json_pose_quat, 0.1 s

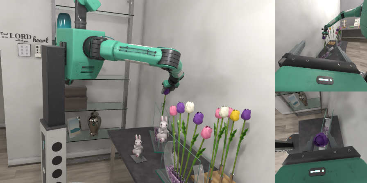R 612 -263 1188, 19 62 -76, 97 -24 5, 46. L 402 357 1460, 32 -95 -7, -87 -26 -41, 110. Base. Camera -475 -1342 1528, 59 77 -23, 80 -59 8
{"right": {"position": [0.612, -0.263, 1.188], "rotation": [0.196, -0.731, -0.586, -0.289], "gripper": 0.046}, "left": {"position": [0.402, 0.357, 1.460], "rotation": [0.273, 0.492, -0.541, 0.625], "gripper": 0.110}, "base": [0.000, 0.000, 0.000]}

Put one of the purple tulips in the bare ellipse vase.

{"right": {"position": [0.612, -0.263, 1.187], "rotation": [0.196, -0.732, -0.586, -0.288], "gripper": 0.072}}
